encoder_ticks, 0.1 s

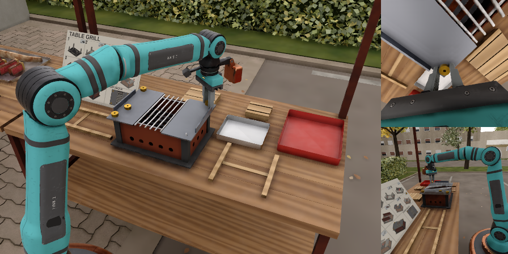R joints 8 9 88 0 83 13, 746 -93 151, 0 0 -100, 35 94 0, 25. Base. Camera -106 -711 796, 62 52 -59, 64 -77 0
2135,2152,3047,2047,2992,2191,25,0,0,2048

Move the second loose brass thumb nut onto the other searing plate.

2135,2152,3046,2047,2993,1770,0,0,0,2048
